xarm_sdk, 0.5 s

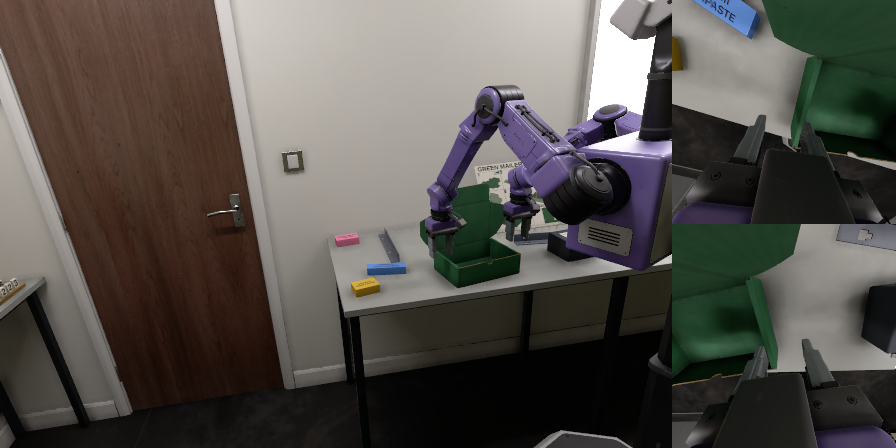R 439 -88 117, 4 -1 -100, -26 -97 0, 50. L 515 192 116, 4 -1 -100, -25 -97 0, 50. Base. Camera -370 1048 695, 83 -44 -35, -50 -86 -10
right.set_servo_cartesian([438.5, -88.4, 117.2, -179.8, -2.1, -14.9])
right.set_gripper_position(451)
left.set_servo_cartesian([515.5, 192.5, 115.9, 180.0, -2.2, -14.7])
left.set_gripper_position(453)
base.move(0.0, 0.0, 0.0)

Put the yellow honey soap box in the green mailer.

right.set_servo_cartesian([435.1, -91.6, 119.0, -180.0, -0.3, -14.9])
left.set_servo_cartesian([513.8, 196.9, 117.8, 180.0, -0.4, -14.8])
